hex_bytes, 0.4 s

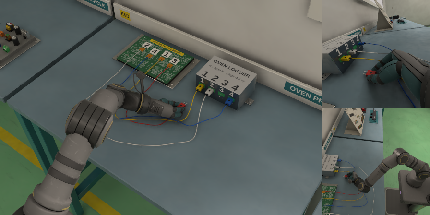R 10 954 849, 59 57 57, 70 0 -72, 6, tips 13 25 105, 13 51 107, 5 36 62. Base. Camera 965, -4 75 66, 100 5 0

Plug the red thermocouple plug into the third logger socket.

97C8327278437FE7C9FFF8098697D58157997D18018037CD800800800
